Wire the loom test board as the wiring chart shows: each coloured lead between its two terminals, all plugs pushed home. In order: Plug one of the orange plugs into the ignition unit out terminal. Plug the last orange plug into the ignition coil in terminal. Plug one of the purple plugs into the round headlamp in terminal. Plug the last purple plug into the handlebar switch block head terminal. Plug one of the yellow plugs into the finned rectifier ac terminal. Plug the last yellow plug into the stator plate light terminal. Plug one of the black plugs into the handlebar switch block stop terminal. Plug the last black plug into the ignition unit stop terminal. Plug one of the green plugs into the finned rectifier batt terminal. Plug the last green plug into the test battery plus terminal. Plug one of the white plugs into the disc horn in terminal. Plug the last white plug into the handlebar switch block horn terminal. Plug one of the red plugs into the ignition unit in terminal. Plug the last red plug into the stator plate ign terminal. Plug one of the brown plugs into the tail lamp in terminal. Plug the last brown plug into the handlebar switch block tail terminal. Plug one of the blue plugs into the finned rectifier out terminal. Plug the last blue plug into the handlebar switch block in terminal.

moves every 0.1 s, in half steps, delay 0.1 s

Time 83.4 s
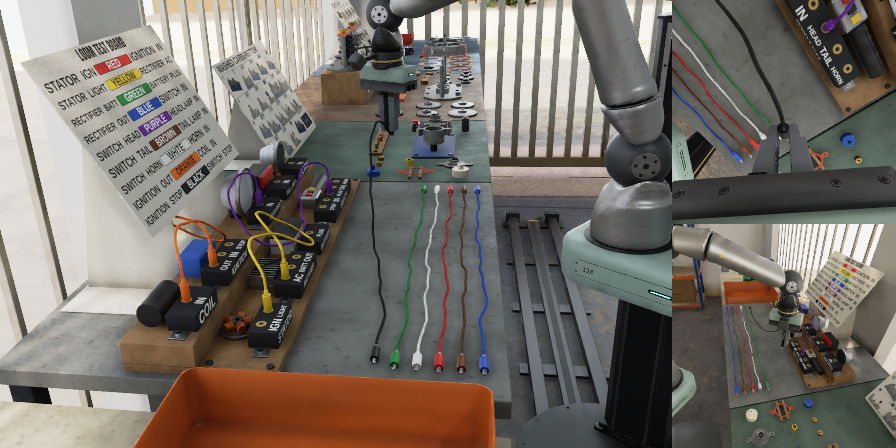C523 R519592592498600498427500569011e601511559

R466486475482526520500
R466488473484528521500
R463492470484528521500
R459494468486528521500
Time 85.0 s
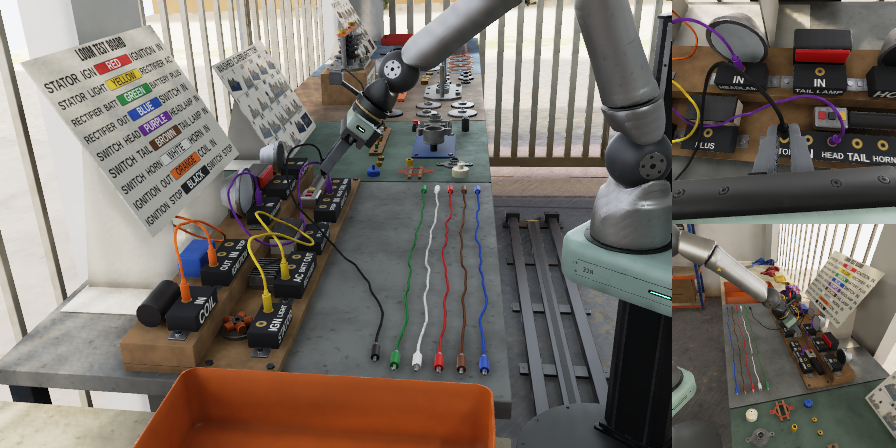C523 R485607565435576504506500600011e597513550

R498536498501508506500
R500520502
hold
hold
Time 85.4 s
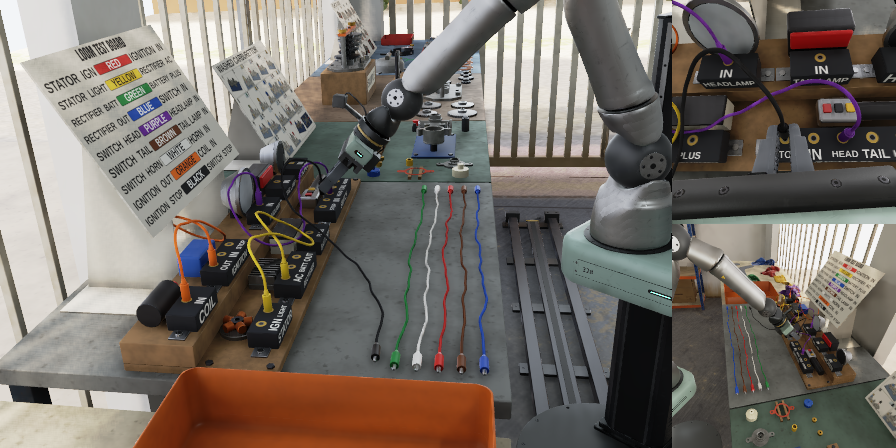C523 R485614565433573508512500599011e594514550

hold
R500508500500500504500
R502516500499500508500
R502516500
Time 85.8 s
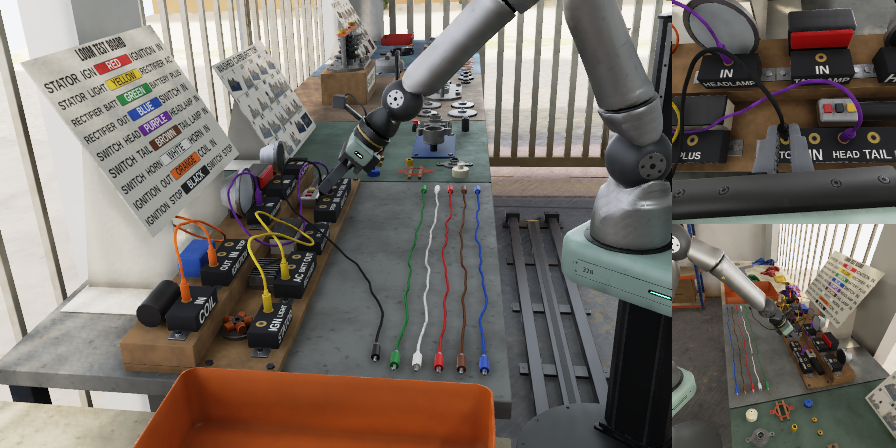C523 R485615565431572508512500599011e594514553

R500512498
R500512498
R500512500
R500514500
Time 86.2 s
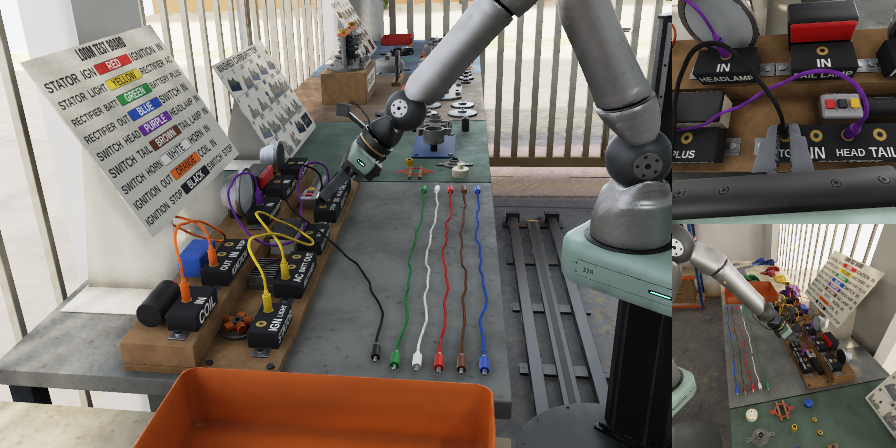C523 R485618565430571508512500599011e592515555

R502518500
R502520500
R500524500500500498500
R500524500
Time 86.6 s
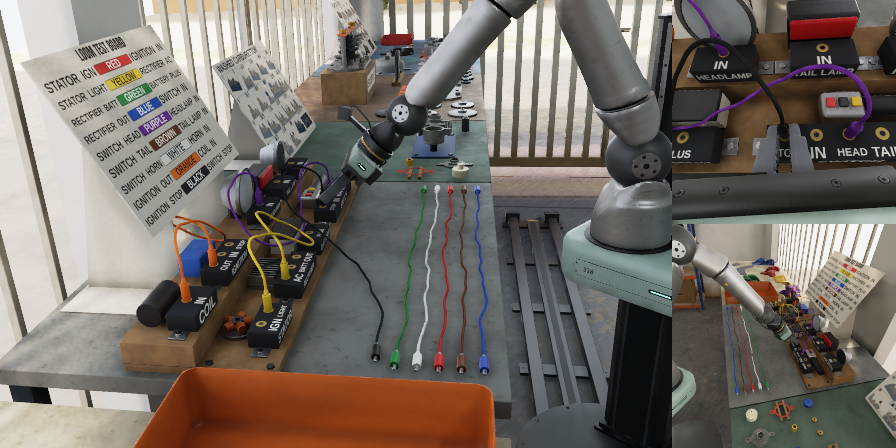C523 R485619565429570508512500599011e591515557

hold
hold
hold
R502506500
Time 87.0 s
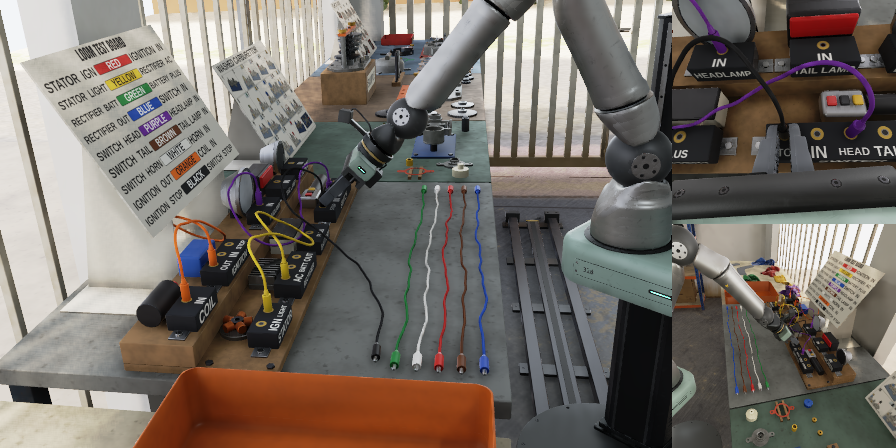C523 R485620565429570508512500599011e591516557

R502498500
R502496500
hold
hold
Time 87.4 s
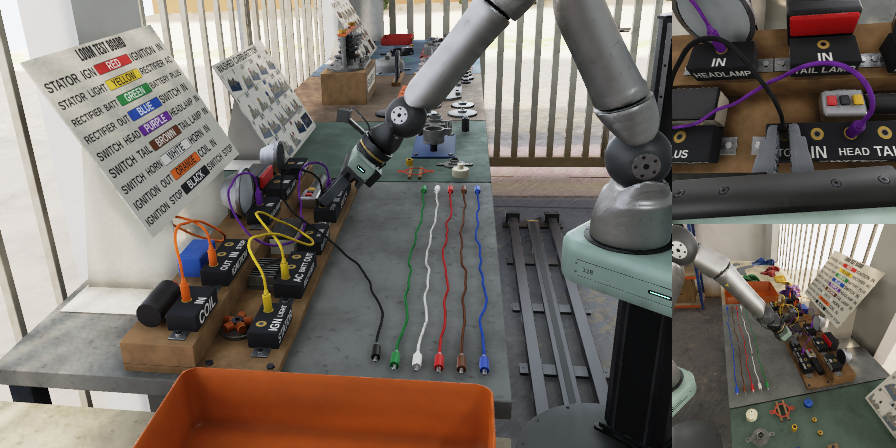C523 R485620565430571508512500599011e591515556

R502496500500500500510
R502496500500500500509
hold
hold
hold
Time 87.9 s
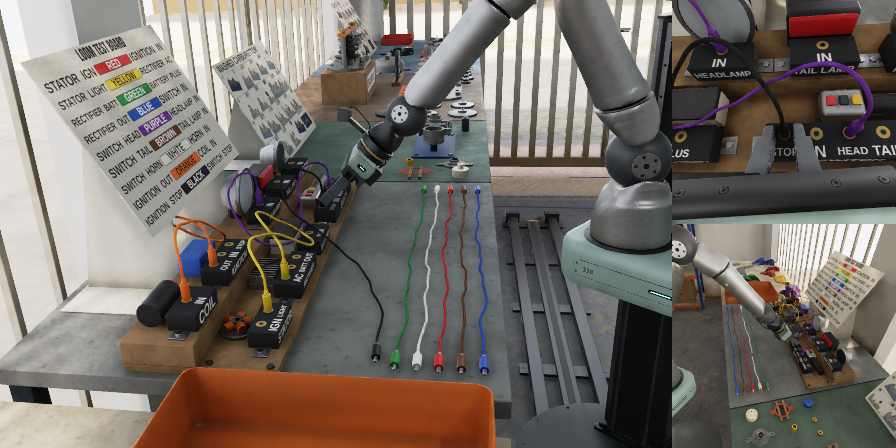C523 R485620565430571508512500599020e591515556

hold
R508476499500500496500
R518454498499502492500
R518450496499506490500
R514458497499508488500
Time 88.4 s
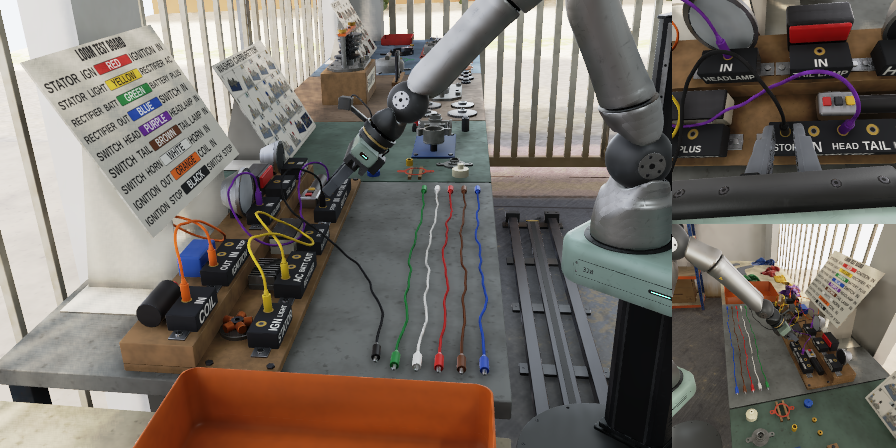C523 R488612564434574509514500599020e597513547

R514458497499508488500e528492460
R516458499497508490500
R516456501497512486500
R518444496496518478500
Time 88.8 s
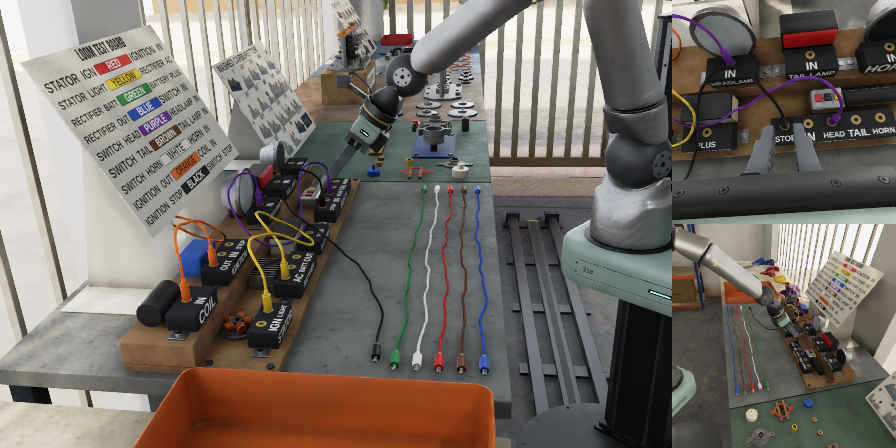C523 R491602564442580512520501598020e603511541

R521440494494524473500e511498487
R519448492492526473500e501502490
R516462481490526475500
R513474463490526475500
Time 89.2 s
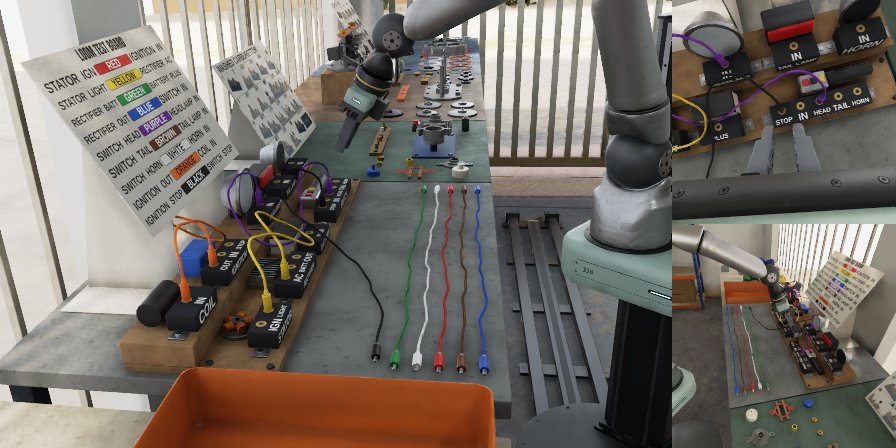C523 R496591561461591516539501592020e604511537

R513482451490526475500
R510490441488524477500
R510496433486524477500
R511498429484526478500
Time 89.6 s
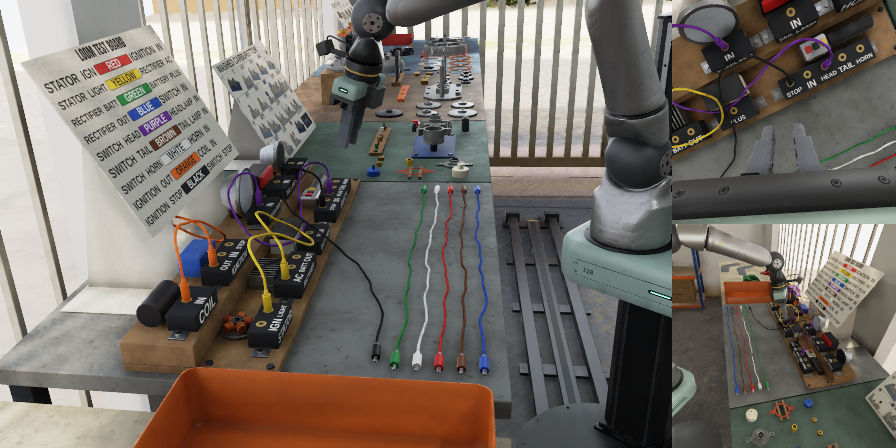C523 R498588549481597513556500583020e598515531

R511502425484526478500
R509504421484526478500
R508508414482526480500
R510510413480526482500
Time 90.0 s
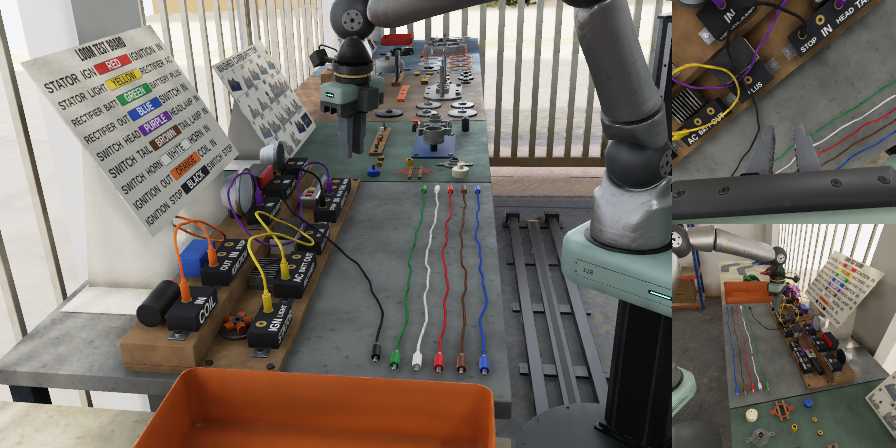C523 R500589531498600502572500570020e591519525

R510512413479526484500
R507512408479526484500
R507514404477526484500
R507516406477526486500
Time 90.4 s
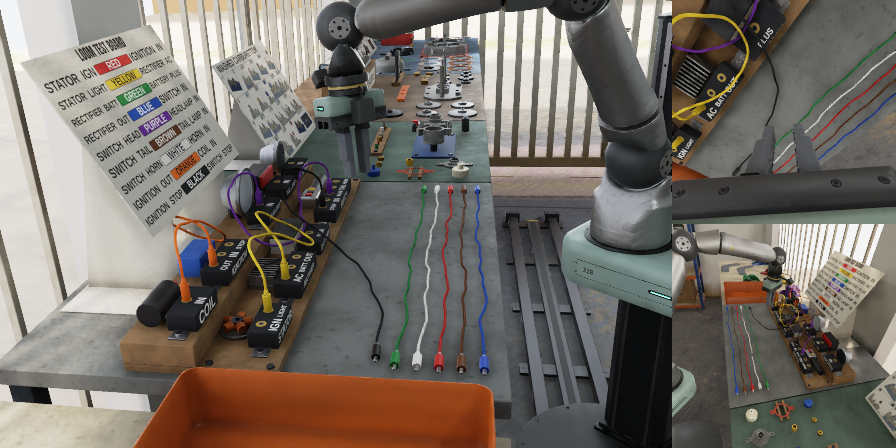C523 R502591510510598486584500554020e586523521

R509518406477526488500
R509520408477526490500
R506524410475526490500
R506526414475526492500
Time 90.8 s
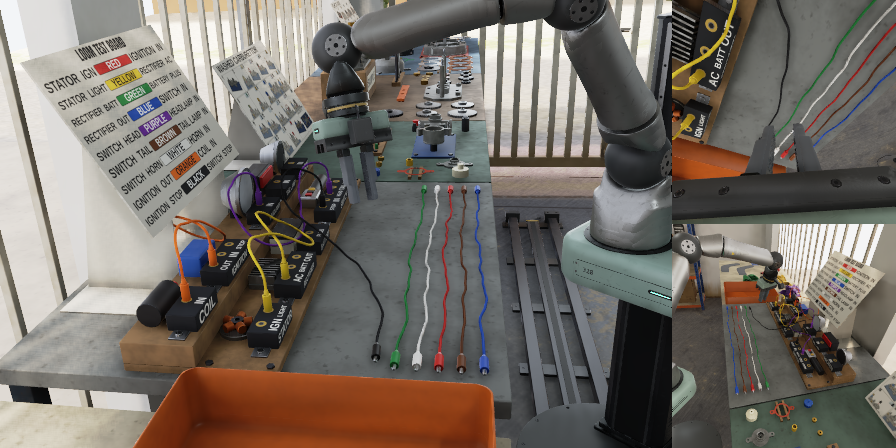C523 R504596490513593466593500536020e585526518

R506530416474526494500
R506534418474526494500e504506482
R503540422474526494500
R503544428474526496500
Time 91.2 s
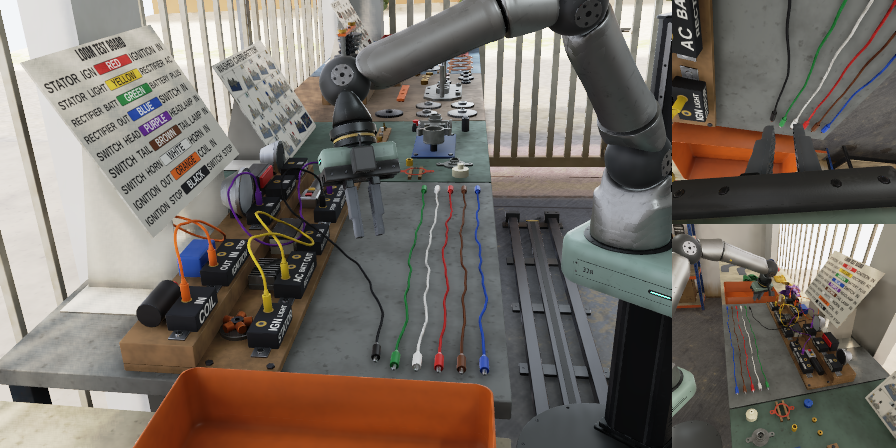C523 R505604471509584447599499516020e585527514

R504546436474526500500
R503552444476524500500
R502554456478520500500
R499552468482518502500
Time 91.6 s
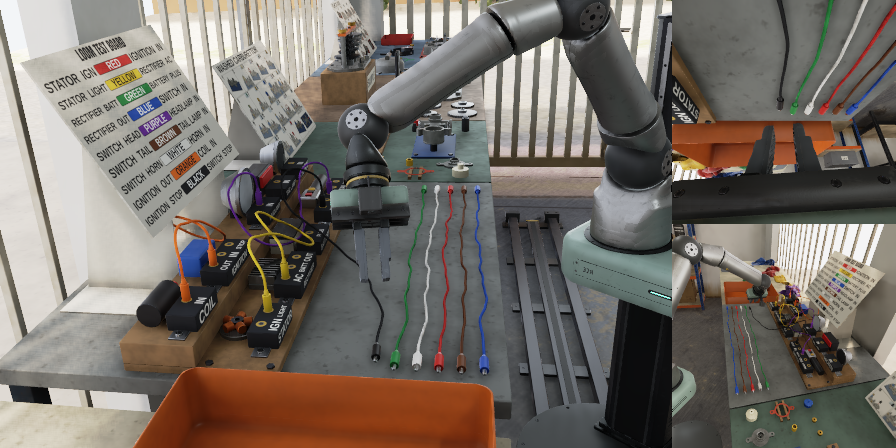C523 R505615459500573432600499499020e584529513

R500546478486514503500
R499536486490510501500
R499524494494506499500
hold
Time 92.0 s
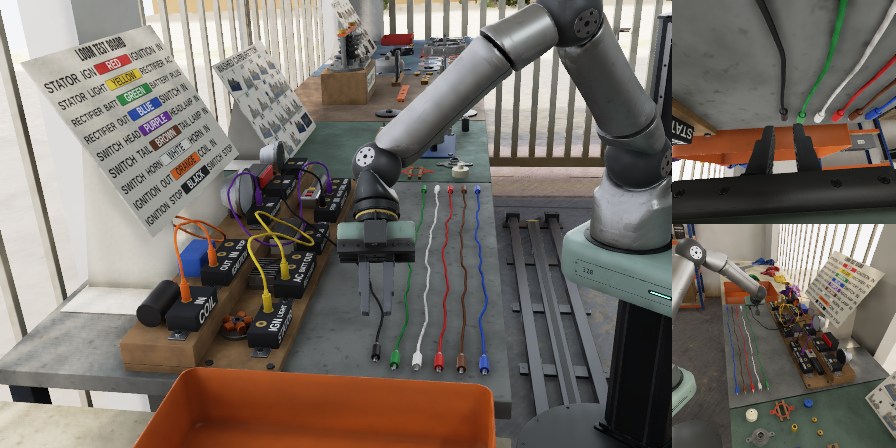C523 R505623455493567426600499490020e581531512

R500502500
hold
hold
R500510482500502502500
R497520464
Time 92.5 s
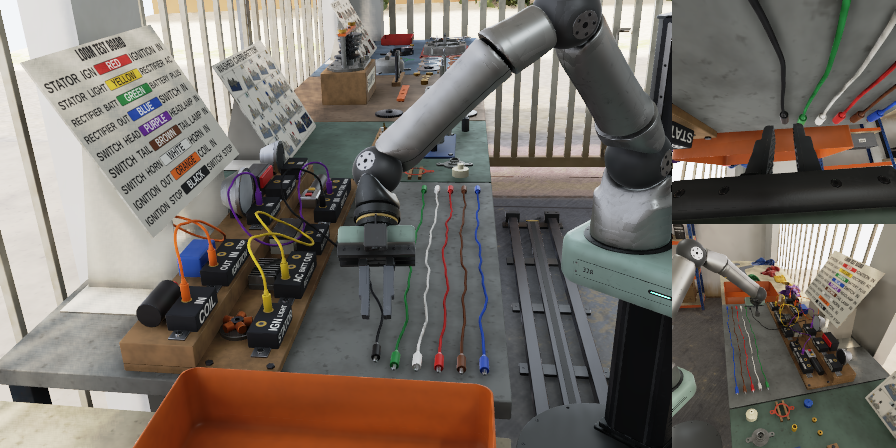C523 R505624454492567426599500490020e581531511

R498526460500502500500
R497524468
R498522476
R498518482
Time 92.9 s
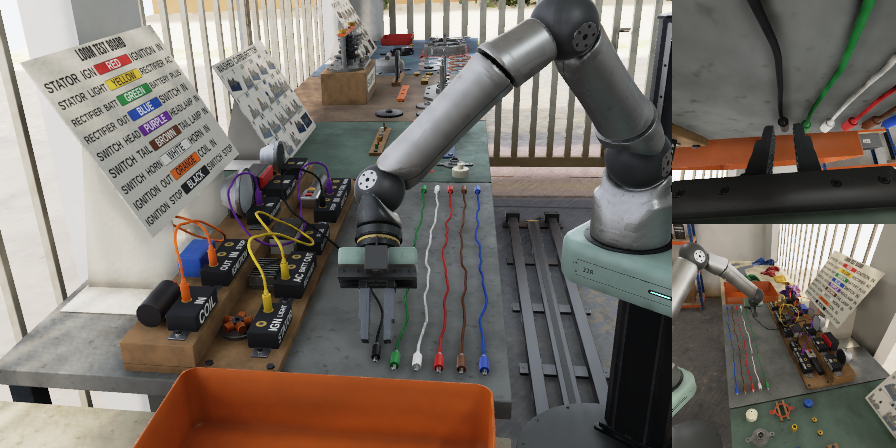C523 R504629446492567426599500489020e579535507

hold
R500502498
hold
hold
R500500500500500500480
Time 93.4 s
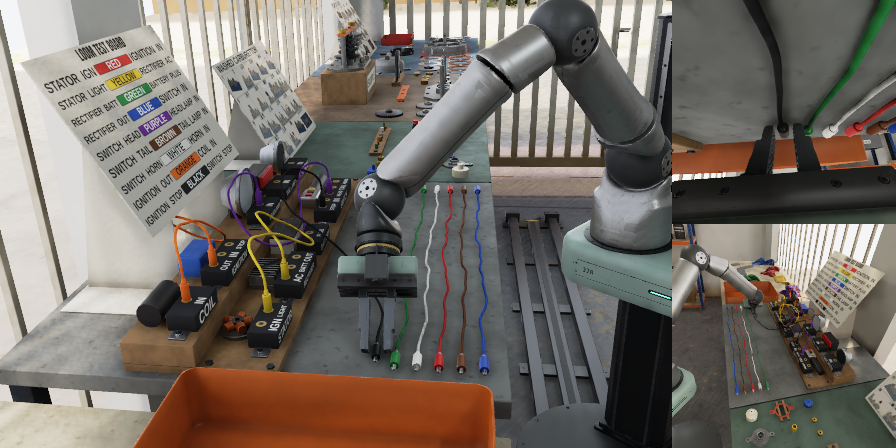C523 R504631445492567426599500489020e579536507

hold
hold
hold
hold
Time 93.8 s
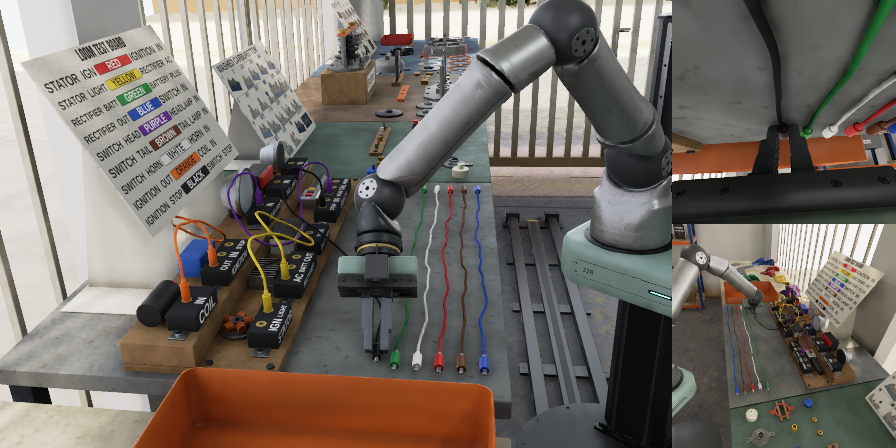C523 R504631445492567426599500489011e579536507

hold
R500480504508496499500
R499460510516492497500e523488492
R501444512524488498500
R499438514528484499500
